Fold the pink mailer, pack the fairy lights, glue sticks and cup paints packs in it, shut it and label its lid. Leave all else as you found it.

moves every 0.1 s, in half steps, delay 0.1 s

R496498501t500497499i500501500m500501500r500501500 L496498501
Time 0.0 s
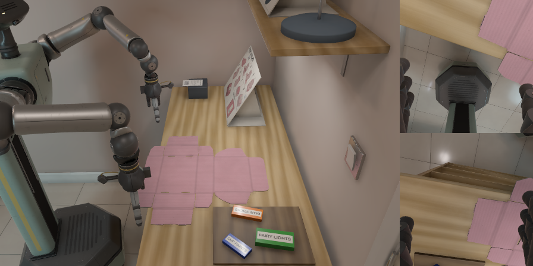C534 R446687433501600501477499597126t500425645i523574647m500574647r477574647e376595414 L444686575500600500523500403126t500576645i523426647m500426647r477426647e389592622

Rt500487493i500514493m500514493r500514493
Rt500483490i500518491m500518491r500518491
Rt500484489i500517490m500517490r500517490 L499498502
Ri500517489m500517489r500517489
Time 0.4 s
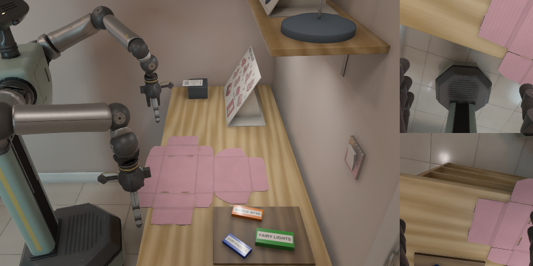C534 R446687432500600501477499597126t500414639i523587641m500587641r477587641e376595414 L444686575500600500523500403126t500576645i523426647m500426647r477426647e389592622

Ri500514489m500514489r500514489
hold
hold
Ri500505495m500505495r500505495
hold
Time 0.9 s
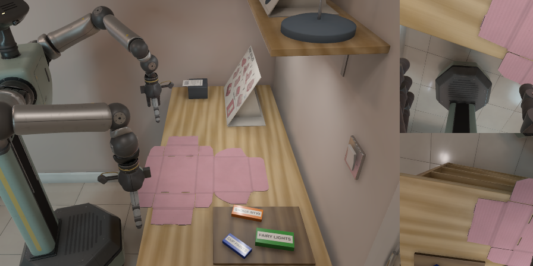C534 R446687433500600501477499597126t500406633i523601631m500601631r477601631e376595414 L444686575500600500523500403126t500576645i523426647m500426647r477426647e389592622

hold
Ri500505495m500505495r500505495
hold
R497496503
R495494503
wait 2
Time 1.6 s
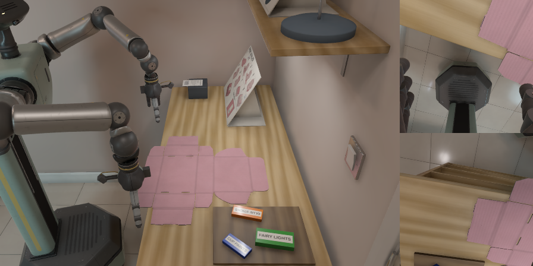C534 R446686433500600501477499597126t500406633i523602630m500602630r477602630e376595414 L444686575500600500523500403126t500576645i523426647m500426647r477426647e389592622

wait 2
R496490501e505490503 L498490500e503494495
R496474501e505476503 L496476501e503480495
R496458501e505462503 L496460501e501466496
R496448501e503454503 L497450503e501456496
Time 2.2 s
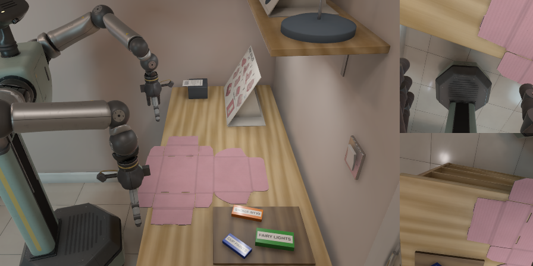C534 R446684433500600501477499597126t500406633i523602630m500602630r477602630e376592414 L444684575500600500523500403126t500576645i523426647m500426647r477426647e389590622

R496444501e503450505 L497444503e501452496
R498452500e505454505 L496452501e501458496
R498454500e505456505 L498456500e503460495
R497458503e505458503 L498460500e503462495
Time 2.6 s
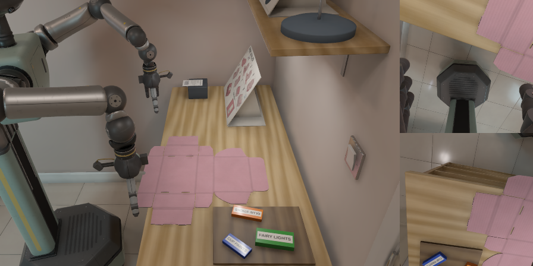C534 R446673433501600501477499597126t500406633i523602630m500602630r477602630e375582414 L444673575501600500523500403126t500576645i523426647m500426647r477426647e389580622

R497458503e505458503 L499460502e503462495
R496458501e505456503 L497458503e503462495
R496464501e507460502 L496464501e503466497
R496478501e507472502 L496478501e505476497
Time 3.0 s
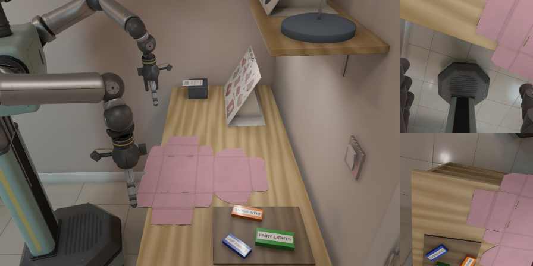C534 R446663433500600501477499597126t500406633i523602630m500602630r477602630e375571414 L444663575500600500523500403126t500576645i523426647m500426647r477426647e389569622

hold
R498498500
hold
hold
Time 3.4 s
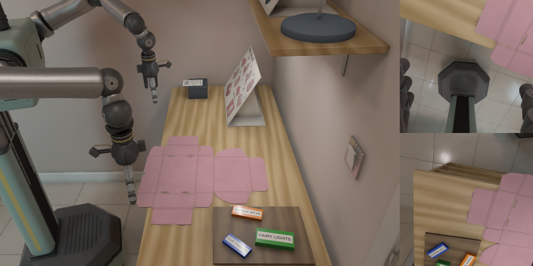C534 R446662433500600501477499597126t500406633i523602630m500602630r477602630e376570414 L444662575500600500523500403126t500576645i523426647m500426647r477426647e389568622

hold
E509501
E533502
E563505
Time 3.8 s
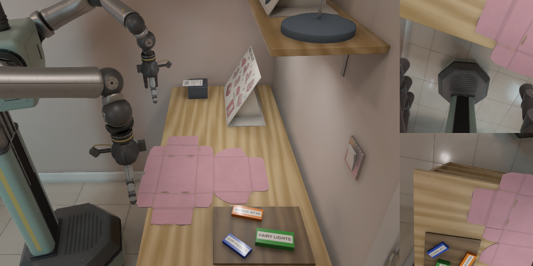C534 R446662433500600501477499597126t500406633i523602630m500602630r477602630e376570414 L444661575500600500523500403126t500576645i523426647m500426647r477426647e389568622

E588506
E593507
E576506
hold
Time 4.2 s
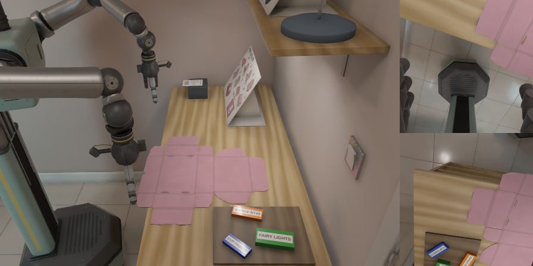C534 R446662433500600501477499597126t500406633i523602630m500602630r477602630e376570414 L444662575500600500523500403126t500576645i523426647m500426647r477426647e389568622

hold
hold
hold
hold
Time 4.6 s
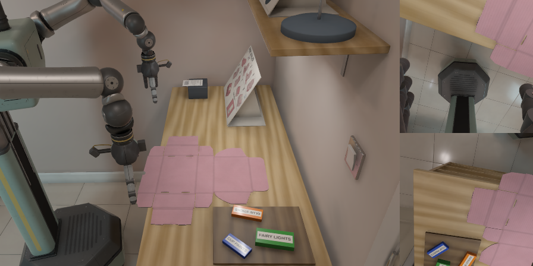C534 R446662433500600501477499597126t500406633i523602630m500602630r477602630e376570414 L444661575500600500523500403126t500576645i523426647m500426647r477426647e389568622

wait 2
B502499499
B508495497
B517490493
B527483488
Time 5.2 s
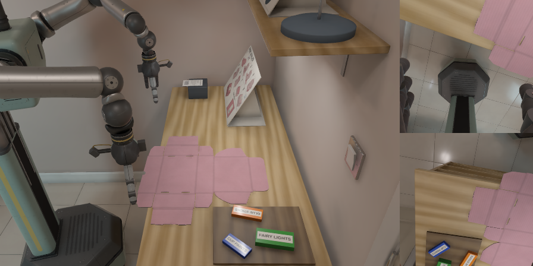C534 R447661430501600501478500597126t500406633i523602629m500602629r477602629e378570412 L447661573501600499522499403126t500576645i523426647m500426647r477426647e394568620

B536478484
B543473482
B547471480
B549469478
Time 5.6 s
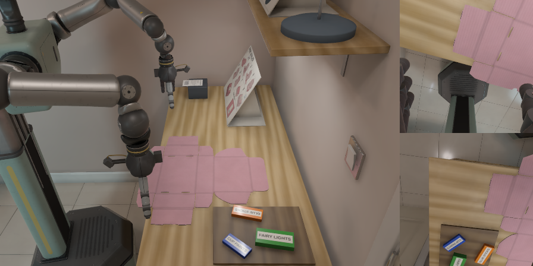C534 R461662418500600501482499598126t500406633i523602629m500602629r477602629e388570405 L467662560500600500518500402126t500576645i523426647m500426647r477426647e411568612

B549469478
B548470479
B543474481
B537477484
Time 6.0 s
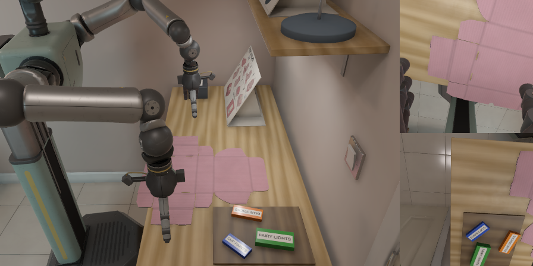C534 R476662400500600501489499599126t500406633i523602629m500602629r477602629e402570391 L492662541500600500511500401126t500576645i523426647m500426647r477426647e440568597

Ri500503497m500503497r500503497 B530481487
B521487491
B510494495
hold
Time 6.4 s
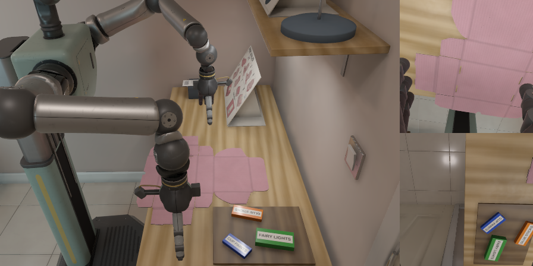C534 R484662389500600501492499600126t500406633i523603629m500603629r477603629e411570382 L505662530500600500508500400126t500576645i523426647m500426647r477426647e457567587

hold
L496498504
hold
hold
